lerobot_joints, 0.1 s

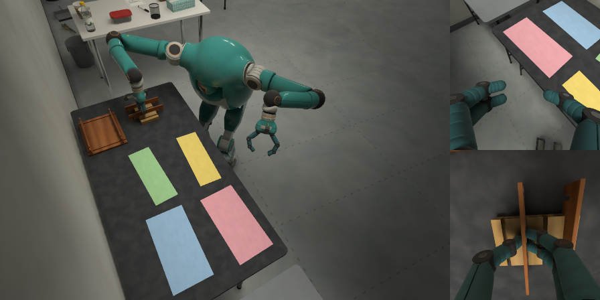R joints 95 99 -60 134 -82 82 6, 394 -289 44, 2 1 -100, -59 -81 -2, 1, tips 0 -10 145, 12 8 146, -12 8 146. L joints 21 95 38 122 -101 88 -41, 498 422 189, 57 12 -82, 20 -98 0, 56, tips 0 37 134, 12 -36 136, -12 -36 136. Torso joints 317. Base. Camera 1263 550 1136, -58 -23 -78, -41 91 4
{"right_j1.pos": 94.9, "right_j2.pos": 99.2, "right_j3.pos": -59.7, "right_j4.pos": 133.9, "right_j5.pos": -82.4, "right_j6.pos": 82.2, "right_j7.pos": 6.3, "right_grip.pos": 1, "right_thumb_x.pos": 0.0, "right_thumb_y.pos": -10.3, "right_thumb_z.pos": 144.5, "right_index_x.pos": 11.5, "right_index_y.pos": 7.5, "right_index_z.pos": 146.1, "right_middle_x.pos": -11.5, "right_middle_y.pos": 7.7, "right_middle_z.pos": 145.8, "left_j1.pos": 21.1, "left_j2.pos": 95.0, "left_j3.pos": 37.6, "left_j4.pos": 121.6, "left_j5.pos": -101.0, "left_j6.pos": 87.9, "left_j7.pos": -41.0, "left_grip.pos": 44, "left_thumb_x.pos": 0.0, "left_thumb_y.pos": 36.7, "left_thumb_z.pos": 134.4, "left_index_x.pos": 11.5, "left_index_y.pos": -36.3, "left_index_z.pos": 136.0, "left_middle_x.pos": -11.5, "left_middle_y.pos": -35.7, "left_middle_z.pos": 135.7, "t1.pos": 317.1, "forward.pos": 0.0, "left.pos": 0.0, "turn_left.pos": 0.0}

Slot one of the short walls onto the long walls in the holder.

{"right_j1.pos": 94.9, "right_j2.pos": 99.2, "right_j3.pos": -59.7, "right_j4.pos": 133.9, "right_j5.pos": -82.4, "right_j6.pos": 82.2, "right_j7.pos": 6.3, "right_grip.pos": 0, "right_thumb_x.pos": 0.0, "right_thumb_y.pos": 17.7, "right_thumb_z.pos": 127.5, "right_index_x.pos": 11.5, "right_index_y.pos": -13.9, "right_index_z.pos": 133.9, "right_middle_x.pos": -11.5, "right_middle_y.pos": -13.3, "right_middle_z.pos": 134.8, "left_j1.pos": 21.1, "left_j2.pos": 95.0, "left_j3.pos": 37.6, "left_j4.pos": 121.6, "left_j5.pos": -101.0, "left_j6.pos": 87.9, "left_j7.pos": -41.0, "left_grip.pos": 44, "left_thumb_x.pos": 0.0, "left_thumb_y.pos": 37.6, "left_thumb_z.pos": 134.3, "left_index_x.pos": 11.5, "left_index_y.pos": -36.0, "left_index_z.pos": 135.4, "left_middle_x.pos": -11.5, "left_middle_y.pos": -35.9, "left_middle_z.pos": 135.8, "t1.pos": 317.1, "forward.pos": 0.1, "left.pos": 0.0, "turn_left.pos": 0.0}
